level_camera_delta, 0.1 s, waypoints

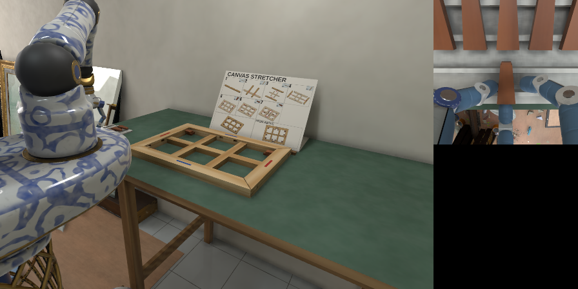R -531 378 1071, 2 100 -2, -88 1 -47, 29, tips 0 -19 147, 24 13 147, -18 10 147. Base. Camera 404, 1 38 92, 100 -3 0

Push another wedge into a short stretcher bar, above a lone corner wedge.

R500501500499501500489t500502500i491496501m507496501 B500499500
